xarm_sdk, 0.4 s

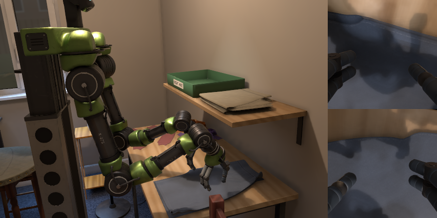R 532 -182 67, 0 -1 -100, -92 -40 0, 70, tips 0 -44 145, 12 43 146, -12 43 146. L 518 2 62, 3 -12 -99, 96 28 0, 70, tips 0 44 146, 12 -42 146, -12 -43 147. Base. Camera 233 -1149 670, 11 96 -27, 99 -13 -6
right.set_servo_cartesian([532.0, -182.1, 67.3, -180.0, -0.6, -66.3])
right.set_gripper_position(469)
right.move_thumb(0.0, -43.9, 145.2)
right.move_index(11.5, 42.9, 146.4)
right.move_middle(-11.5, 42.8, 146.4)
left.set_servo_cartesian([517.7, 1.9, 62.0, -179.8, 7.3, 106.5])
left.set_gripper_position(469)
left.move_thumb(0.0, 44.0, 145.6)
left.move_index(11.5, -42.5, 146.5)
left.move_middle(-11.5, -42.9, 146.6)
base.move(0.0, 0.0, 0.0)

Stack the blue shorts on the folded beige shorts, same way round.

right.set_servo_cartesian([535.7, -177.6, 67.7, -180.1, -0.2, -69.0])
right.set_gripper_position(473)
right.move_thumb(0.0, -44.2, 145.0)
right.move_index(11.5, 43.2, 146.4)
right.move_middle(-11.5, 43.2, 146.4)
left.set_servo_cartesian([508.3, 9.5, 62.7, -179.7, 0.2, 98.9])
left.set_gripper_position(473)
left.move_thumb(0.0, 44.3, 145.6)
left.move_index(11.5, -42.8, 146.5)
left.move_middle(-11.5, -43.2, 146.6)
base.move(0.0, -0.1, 0.0)
